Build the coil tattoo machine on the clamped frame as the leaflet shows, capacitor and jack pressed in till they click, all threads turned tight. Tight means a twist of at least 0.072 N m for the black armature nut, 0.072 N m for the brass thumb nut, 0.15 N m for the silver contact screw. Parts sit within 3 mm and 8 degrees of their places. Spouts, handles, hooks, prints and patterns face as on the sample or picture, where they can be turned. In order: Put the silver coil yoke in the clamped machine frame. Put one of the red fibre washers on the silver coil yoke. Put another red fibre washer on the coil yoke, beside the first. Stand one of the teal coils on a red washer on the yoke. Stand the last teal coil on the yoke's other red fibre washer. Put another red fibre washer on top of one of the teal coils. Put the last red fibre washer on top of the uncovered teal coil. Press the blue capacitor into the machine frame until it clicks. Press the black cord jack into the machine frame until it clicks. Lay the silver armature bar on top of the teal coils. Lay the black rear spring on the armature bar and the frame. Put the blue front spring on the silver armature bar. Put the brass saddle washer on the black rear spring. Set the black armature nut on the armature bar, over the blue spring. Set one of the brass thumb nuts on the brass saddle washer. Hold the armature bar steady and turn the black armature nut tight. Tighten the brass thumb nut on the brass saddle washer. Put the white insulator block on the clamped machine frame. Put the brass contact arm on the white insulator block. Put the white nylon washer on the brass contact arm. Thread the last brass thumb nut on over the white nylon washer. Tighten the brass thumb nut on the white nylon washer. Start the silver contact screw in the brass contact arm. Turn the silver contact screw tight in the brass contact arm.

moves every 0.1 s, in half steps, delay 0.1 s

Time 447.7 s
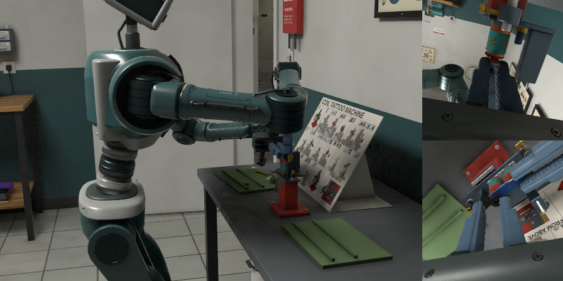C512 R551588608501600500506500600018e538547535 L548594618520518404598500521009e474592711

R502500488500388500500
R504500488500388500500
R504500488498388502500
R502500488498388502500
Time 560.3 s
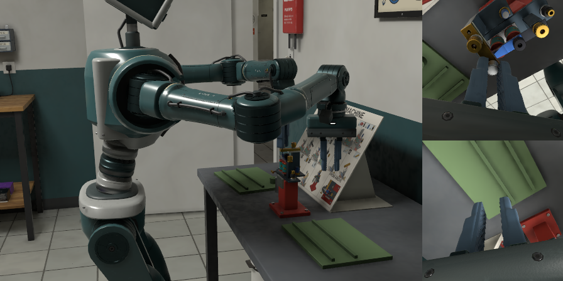C512 R570586557501600500401501514018e521544501 L549587620500600501440500420012e516539687

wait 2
L500498500500500500500
L500498500500500500510
L500498500500500500506
L500500500500476500500
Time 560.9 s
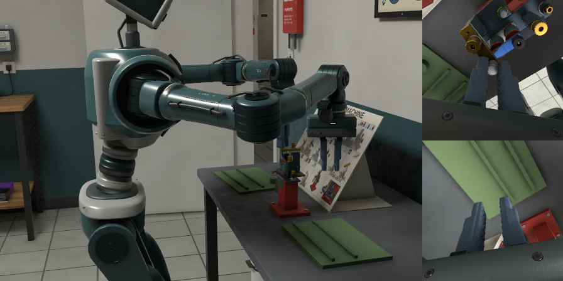C512 R570586557501600500401501514018e521544501 L549587620500600500438500422016e516539687

L500502500500432500500
L500502500500400500500
L500500502500388500500
L500500502500386500500
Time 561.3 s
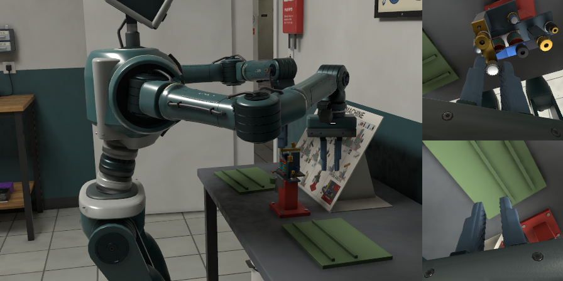C512 R570586557501600500401501514018e521544501 L549587620500600500485500401018e516539687

L500500500500386502500
L500500500500386502500
L500500500500386500500
L500500500502386500500
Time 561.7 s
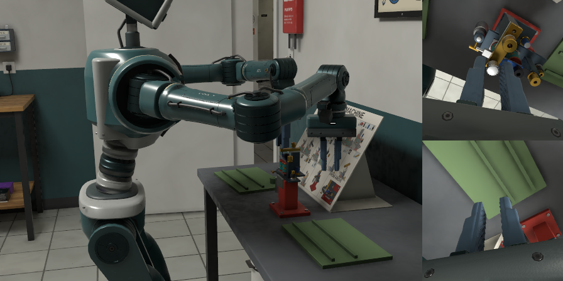C512 R570586557501600500401501514018e521544501 L549587620500600500554500416018e516539687

L500500500502388500500
L500500500500388500500
L500500500500386500500
L500500500500386500500
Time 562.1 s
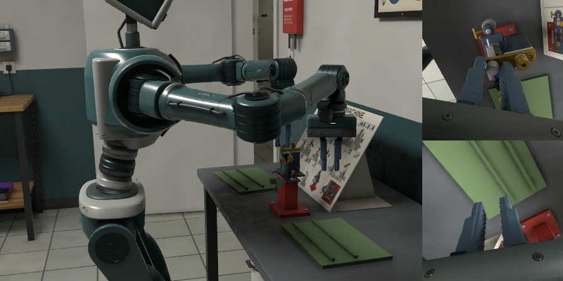C512 R570586557501600500401501514018e521544501 L549587620500600500598500482018e516539687

L500500500500388500500
L500500500500386500500
L500500500500386502500
L500500500500386502500
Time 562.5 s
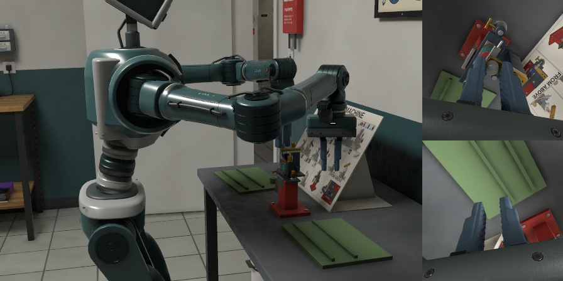C512 R570586557501600500401501514018e521544501 L549587620500600500580500560018e516539687

L500500500502386500500
L500500500502386500500
L500498500500388500500
L500500500500388500500
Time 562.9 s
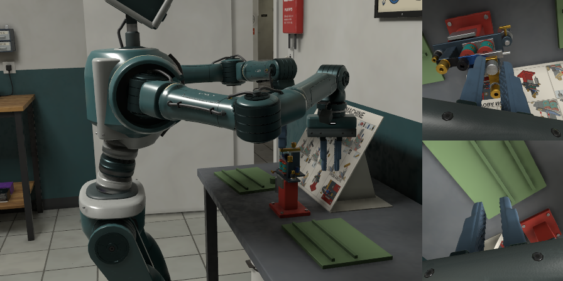C512 R570586557501600500401501514018e521544501 L549587620500600500509500600018e516539687

L500500500500386500500
L500500500500386502500
L500500500500386502500
L500500500502386500500
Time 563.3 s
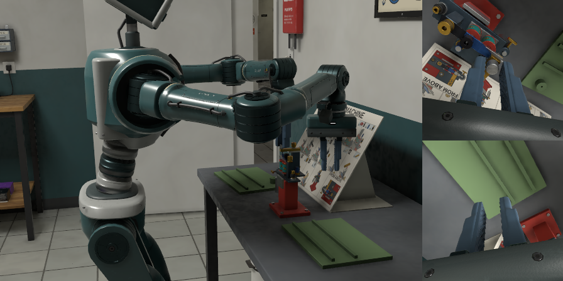C512 R570586557501600500401501514018e521544501 L549587620500600500433500575018e516539687

L500500500502386500500
L500500500500412500500
L500500500500456500500
hold
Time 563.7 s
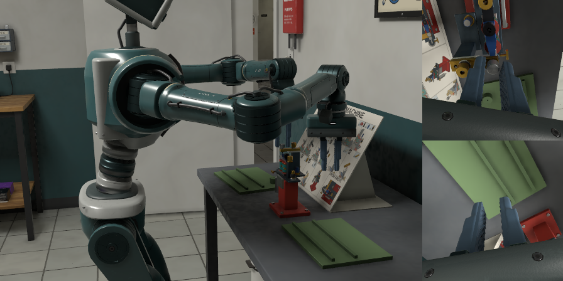C512 R570586557501600500401501514018e521544501 L549587620500600500400500508018e516539687

hold
L500500500500500500482
L500500500500508500500
L500500500500546500500
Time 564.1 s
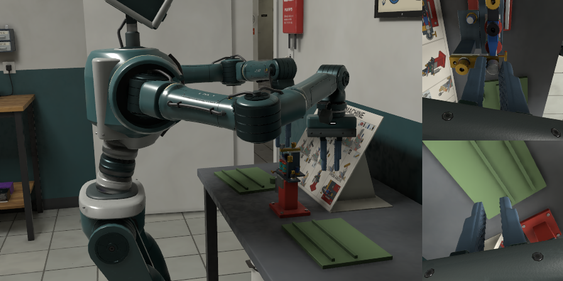C512 R570586557501600500401501514018e521544501 L549587620500600500400500503013e516539687

L500500500500588500500
L500500500500608500500
L500500500500612500500
L500500498498614500500
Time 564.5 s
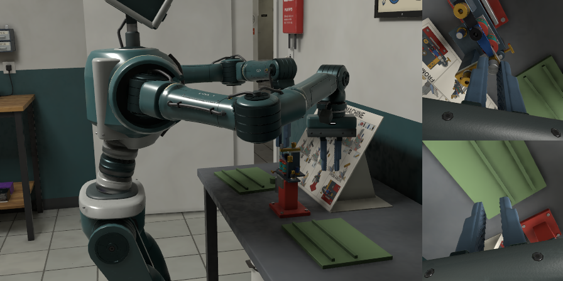C512 R570586557501600500401501514018e521544501 L549587620500600500427500568012e516539687

L500500498498614500500
L500500498498614500500
L500500498500614500500
L500500498498614500500
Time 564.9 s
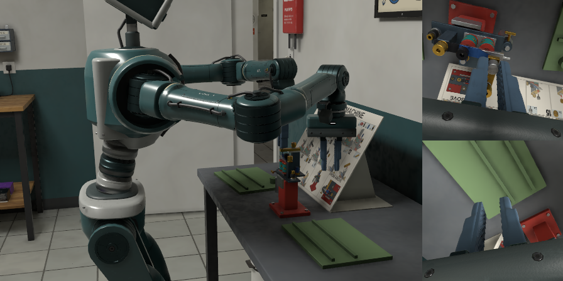C512 R570586557501600500401501514018e521544501 L549587620500600500490500600012e516539687

L500500498498614500500
L500500500498614500500
L500500500498612500500
L500500500498612500500
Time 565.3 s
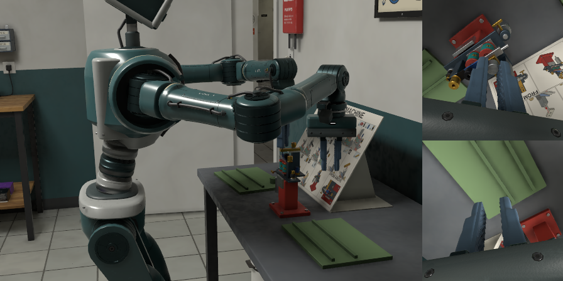C512 R570586557501600500401501514018e521544501 L549587620500600500567500574012e516539687

L500500500498612500500
L500500500498614500500
L500500500498614500500
L500500500500614500500
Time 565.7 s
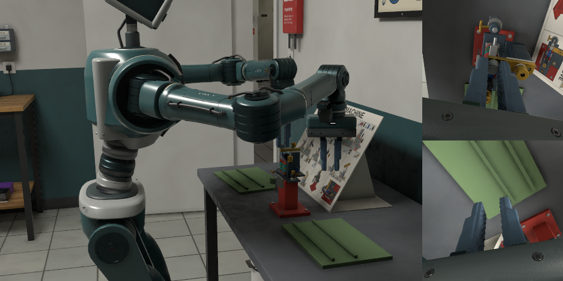C512 R570586557501600500401501514018e521544501 L549587620500600500600500491012e516539687

L500500500500612500500
L502500500500614500500
L502500500498614500500
L502500500498614500500
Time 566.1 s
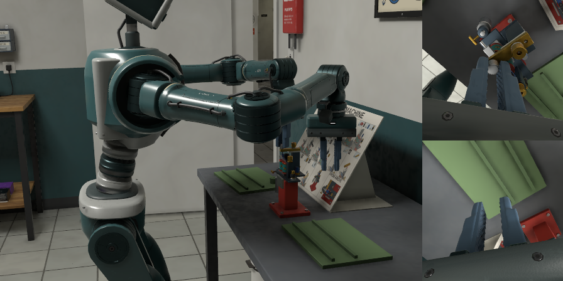C512 R570586557501600500401501514018e521544501 L549587620500600500569501428012e516539687

L502500500498612500500
L502500500498612500500
L502500498498612498500
L502500498498614498500
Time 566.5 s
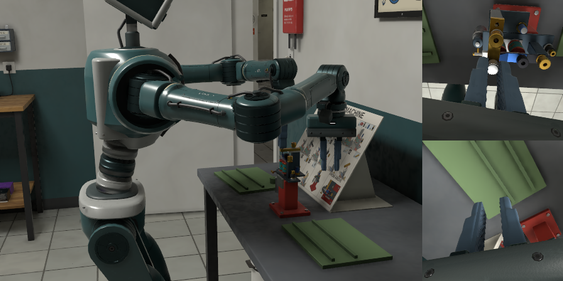C512 R570586557501600500401501514018e521544501 L549587620499600500494500400012e516539687

L502500498498606500500
L502500498500568500500
hold
L502500498498504500500
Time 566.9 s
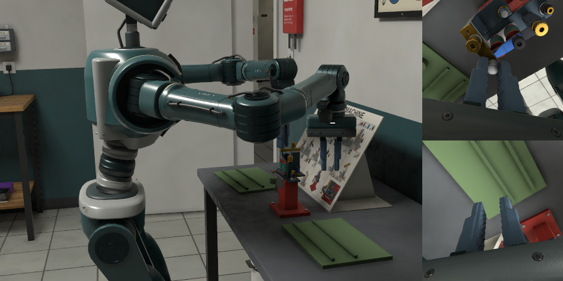C512 R570586557501600500401501514018e521544501 L549587620499600501438500421012e516539687

hold
hold
L502500500500500498510
L502500500500492500506
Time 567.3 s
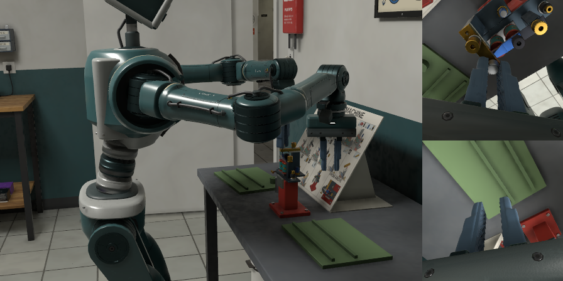C512 R570586557501600500401501514018e521544501 L549587620499600500438500422012e516539687

L500500500500454500500
L498500500500412500500
L500500500500392500500
L500500500500388500500
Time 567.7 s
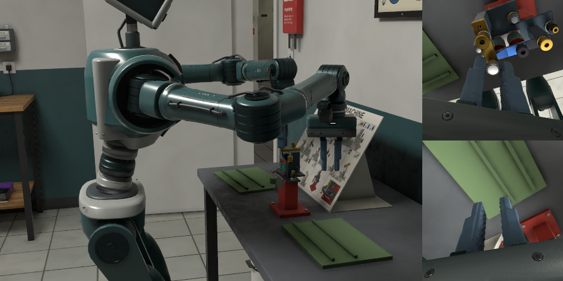C512 R570586557501600500401501514018e521544501 L549587620500600500475500403018e516539687

L500500500500386500500
L500500500500386500500
L500500500500388500500
L500500500500388500500
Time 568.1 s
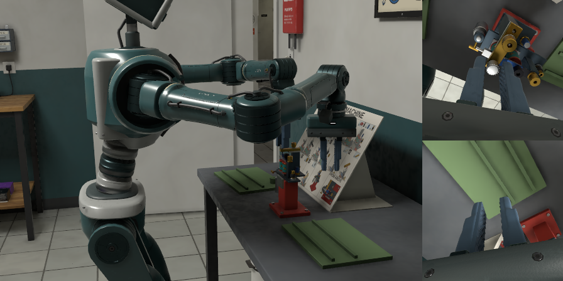C512 R570586557501600500401501514018e521544501 L549587620500600500554500416018e516539687

L500500500500386502500
L500500500500386502500
L500500500502386500500
L500500500502386500500
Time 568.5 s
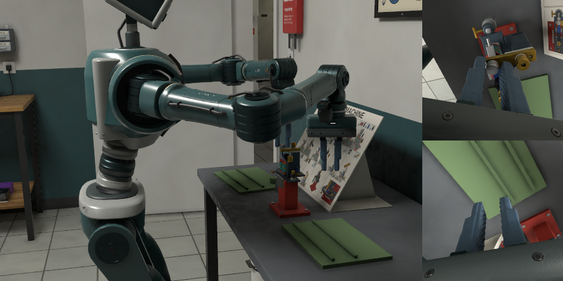C512 R570586557501600500401501514018e521544501 L549587620500600500599500483018e516539687

L500500500500386500500
L500500500500386500500
L500500500500386500500
L500500500502388500500
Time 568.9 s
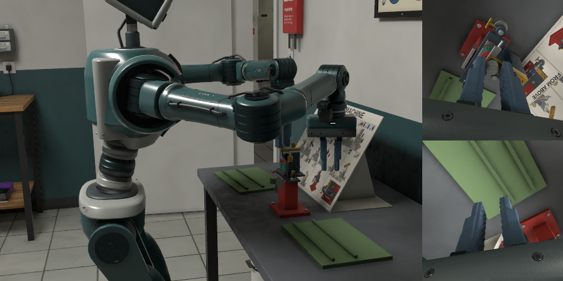C512 R570586557501600500401501514018e521544501 L549587620500600500573500569018e516539687

L500500500502388502500
L500500500500388502500
L500500500500386500500
L500500500502386500500
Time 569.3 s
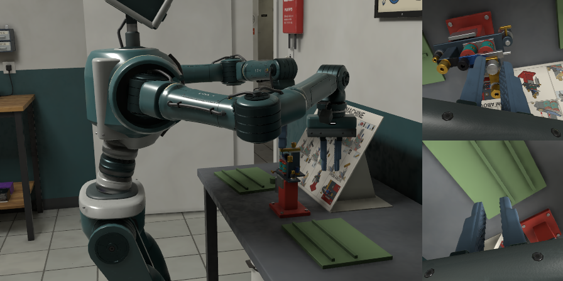C512 R570586557501600500401501514018e521544501 L549587620499600500510500600018e516539687

L500500500502386500500
L500500500500386500500
L500500500500388500500e500506502
L500500500500386500500
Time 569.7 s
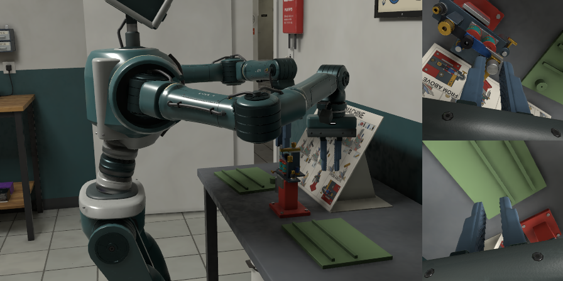C512 R570586557501600500401501514018e521544501 L549587620500600500426500567018e516539687

L500500500502388502500
L500500500502394502500
L500500500500432500500
hold
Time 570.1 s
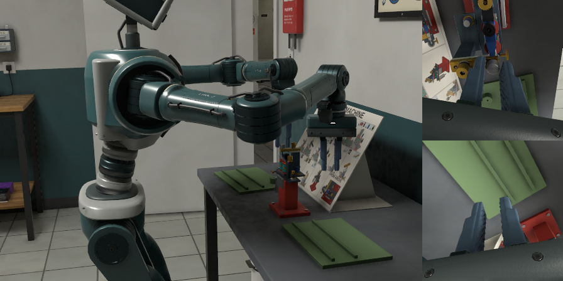C512 R570586557501600500401501514018e521544501 L549587620500600500400500504018e516539687

hold
hold
L500500500500500500482
L500500500500508500500
L500500500500546500500
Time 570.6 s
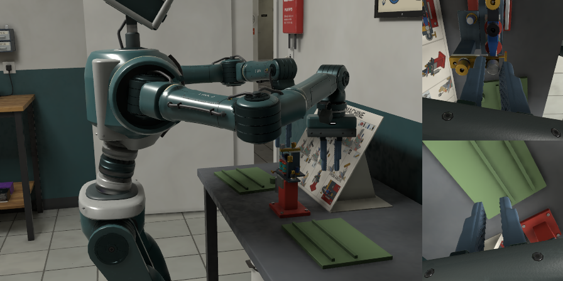C512 R570586557501600500401501514018e521544501 L549587620500600500400500502015e516539687

L500500500500588500500
L500500500500610500500
L500500498500614498500
L500500498500614498500
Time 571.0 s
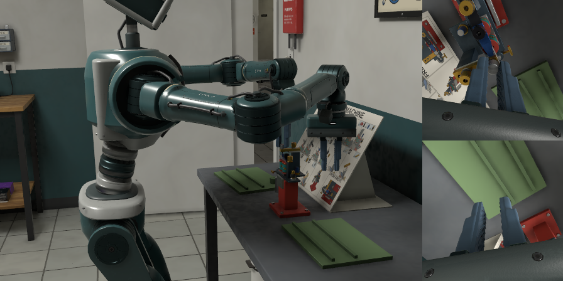C512 R570586557501600500401501514018e521544501 L549587620500600500420500560012e516539687

L500500498500614500500
L500500498498614500500
L500500498498614500500
L500500498498614500500
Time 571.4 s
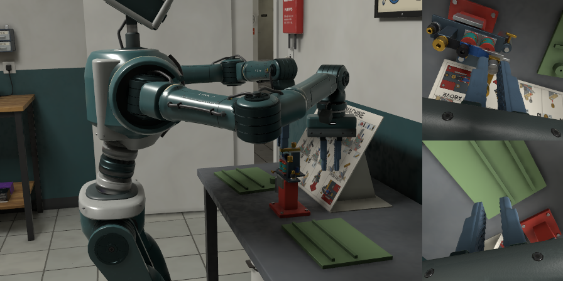C512 R570586557501600500401501514018e521544501 L549587620500600501480499598012e516539687

L500500500498614500500
L500500500498612500500
L500500500500612500500
L500500500500614500500
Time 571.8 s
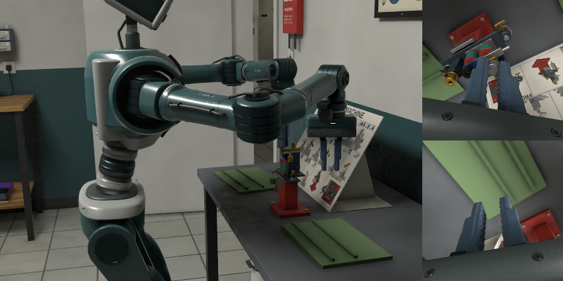C512 R570586557501600500401501514018e521544501 L549587620500600500558500581012e516539687

L500500500498614500500
L500500500498614500500
L500500500500612500500
L500500500500614500500
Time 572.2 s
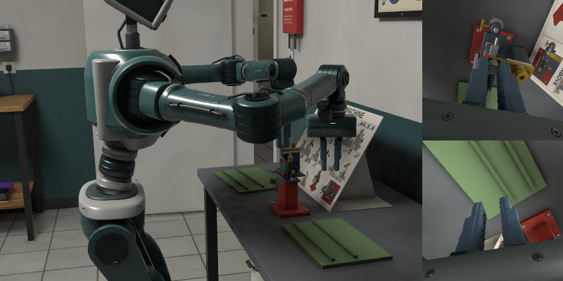C512 R570586557501600500401501514018e521544501 L549587620500600500599500512012e516539687

L502500500500614500500
L502500500500612500500
L502500500500612500500
L502500500500612500500
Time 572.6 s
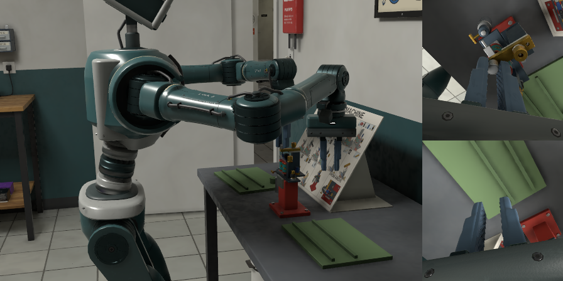C512 R570586557501600500401501514018e521544501 L549588620500600501576500435012e516539687

L502500500500614500500
L502500500500614500500
L502500500498614500500
L502500500498614500500
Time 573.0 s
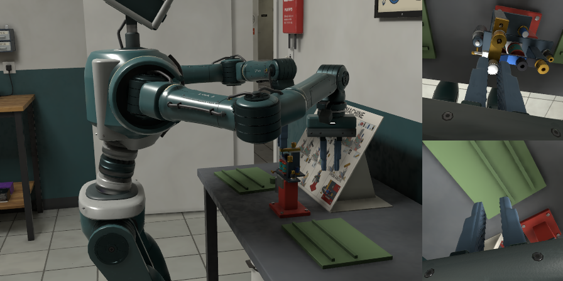C512 R570586557501600500401501514018e521544501 L549588620500600501504501400012e516539687

L502500498500606500500
L502500498500568500500
hold
hold
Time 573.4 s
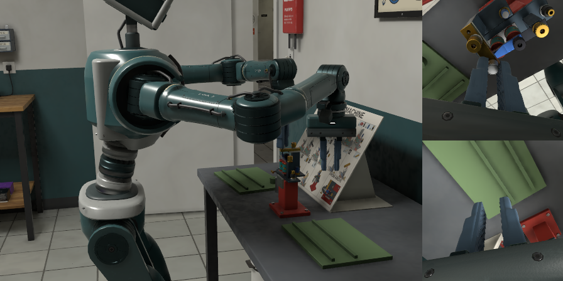C512 R570586557501600500401501514018e521544501 L549588620500600501438500422012e516539687

hold
L502500500500500500510
L502500500500494500506
L502500500500454500500
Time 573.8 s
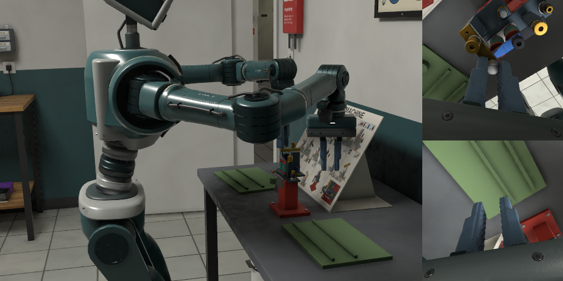C512 R570586557501600500401501514018e521544501 L549588620500600501438500422018e516539687

L500500500500412500500
L498500500500390500500
L498500500500386500500
L500500500500386500500
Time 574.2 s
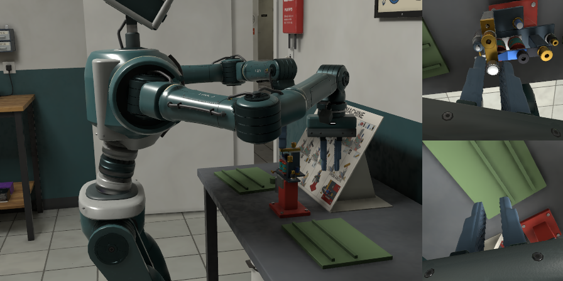C512 R570586557501600500401501514018e521544501 L549588620500600500495500400018e516539687

L500500500500388500500
L500500500500388500500
L500500500500386500500
L500500500500386500500
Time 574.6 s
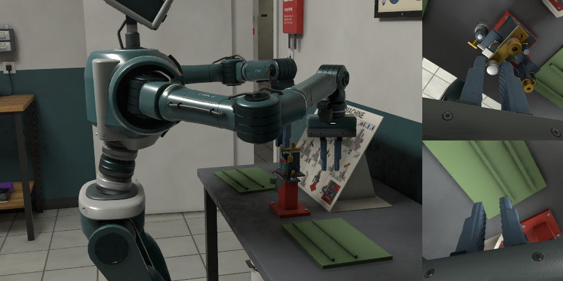C512 R570586557501600500401501514018e521544501 L549588620500600500577500436018e516539687

L500500500500386500500
L500500500500388500500
L500500500500388500500
L500500500500386500500
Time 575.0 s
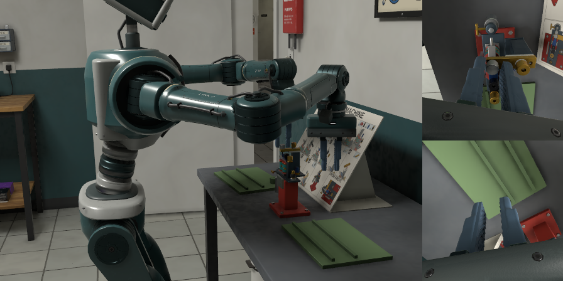C512 R570586557501600500401501514018e521544501 L549588620500600500600500503018e516539687

L500500500500388500500
L500500500500386502500
L500500500500386502500
L500500500500386500500
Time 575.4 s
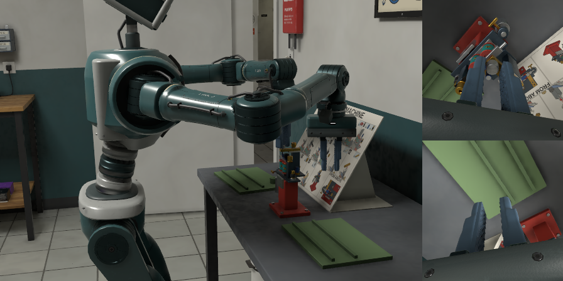C512 R570586557501600500401501514018e521544501 L549588620500600500566500575018e516539687

L500500500502386500500
L500500500502388500500
L500500500500388500500
L500500500500386500500
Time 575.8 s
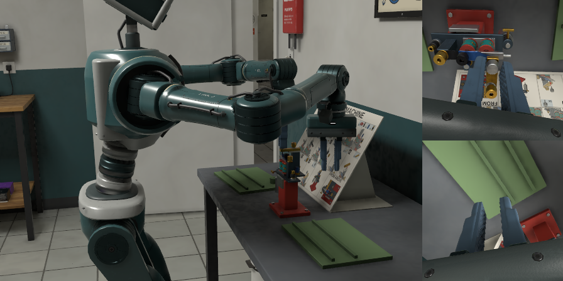C512 R570586557501600500401501514018e521544501 L549588620500600500489500599018e516539687

L500500500500386500500
L500500500500388500500
L500500500500386500500
Re500498500 L500500500500386502500e500508498
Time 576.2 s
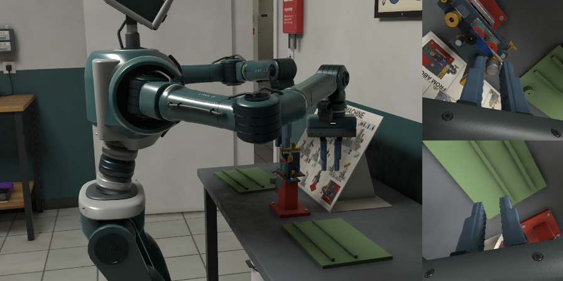C512 R570586557501600500401501514018e521544501 L549588620500600500414500551018e516539687

L500500500500396502500
L500500500502434500500
L500500500502474500500
hold
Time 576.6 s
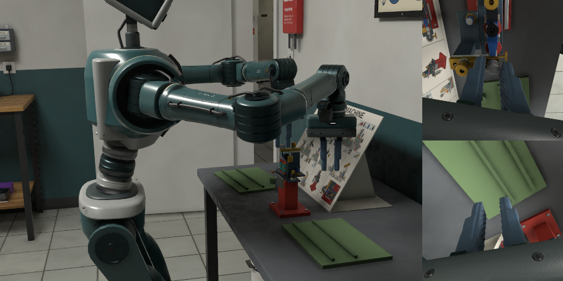C512 R570586557501600500401501514018e521544501 L549588620500600501400500503018e516540687

hold
L500500500498500500482
L500500500498508498500
L500500500498546498500
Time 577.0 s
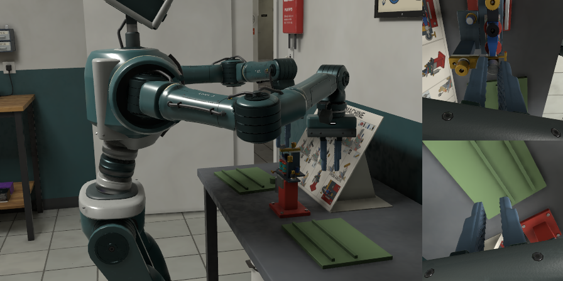C512 R570586557501600500401501514018e521544501 L549588620500600500400500503013e516540687

L500500500500588500500
L500500498500608500500
L500500498500606498500
L500500498498580498500
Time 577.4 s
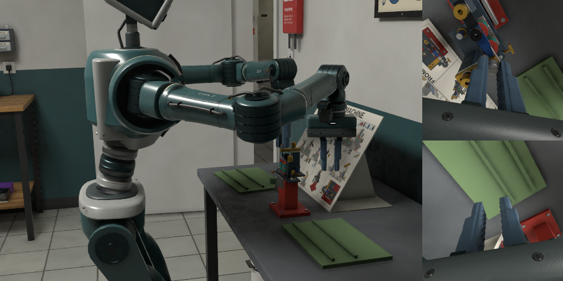C512 R570586557501600500401501514018e521544501 L549588620500600500420500560012e516540687

L500500498498554500500
L500500498500540500500
L500500500500486500500
hold
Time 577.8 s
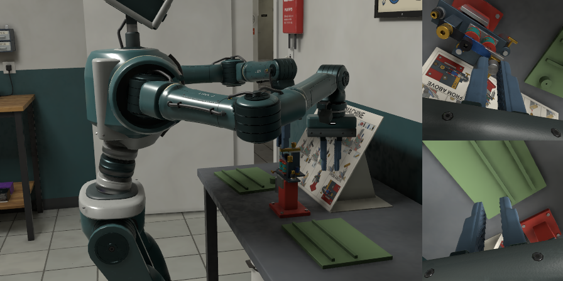C512 R570586557501600500401501514018e521544501 L549588620500600500447500585012e516539687

hold
hold
hold
L500500500500544500500
L500500500500588500500
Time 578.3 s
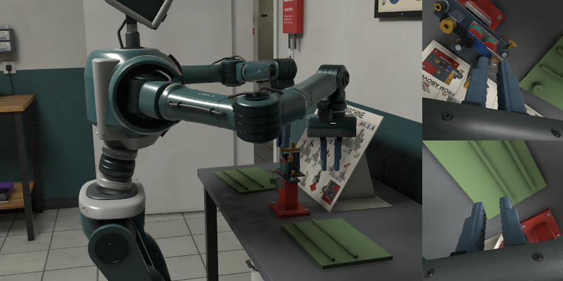C512 R570586557501600500401501514018e521544501 L549588620500600500437500578012e516539687

L500500500500608498500
L500500500498610498500
L500500500500610500500
L500500500500610500500
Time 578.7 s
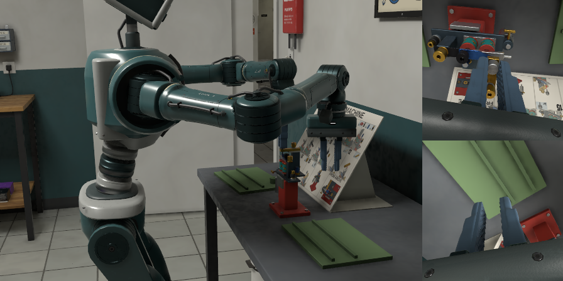C512 R570586557501600500401501514018e521544501 L549588620500600500513500599012e516539687

L500500500500610500500
L500500500498610500500
L500500500500610500500
L500500500500610500500
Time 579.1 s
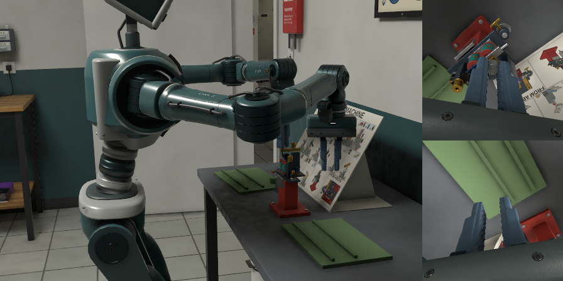C512 R570586557501600500401501514018e521544501 L549588620500600500574500568012e516539687

L500500500500612500500
L500500500498612500500
L500500500498610500500
L500500500500610500500
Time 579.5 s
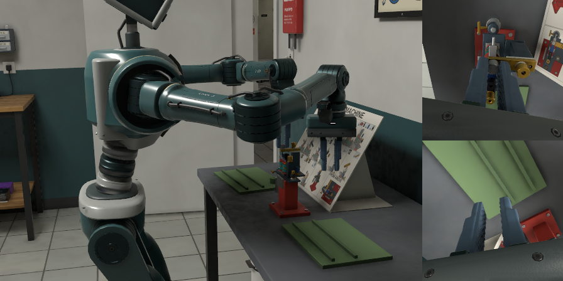C512 R570586557501600500401501514018e521544501 L549588619500600500600500493012e516539687

L500500500500610500500
L500500500500612500500
L502500500498612500500
L500500500500458500500
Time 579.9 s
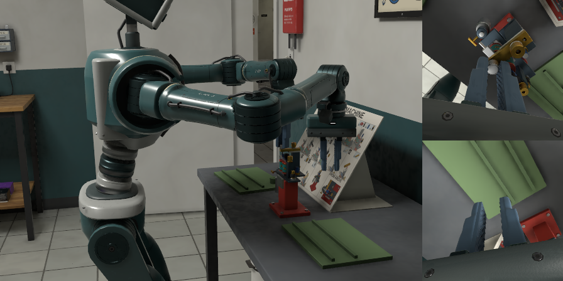C512 R570586557501600500401501514018e521544501 L549588620500600500565500424012e516539687

hold
hold
hold
hold
